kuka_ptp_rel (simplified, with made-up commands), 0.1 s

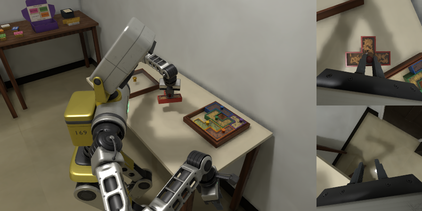R joints 61 75 -53 124 -111 89 56, 430 -330 148, 40 -8 -91, -20 -98 0, 33. L joints 84 77 -83 135 -104 110 140, 313 351 124, 4 38 -92, 99 -11 0, 18. Torso joints 340. Base. Camera 208 -778 917, 3 79 -61, 100 -4 -1

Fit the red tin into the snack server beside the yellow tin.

L: PTP_REL {A1 -0.15, A2 0.13, A3 0.20, A4 0.30, A5 -1.48, A6 -1.72, A7 -5.97}
L: GRIP(0.0)
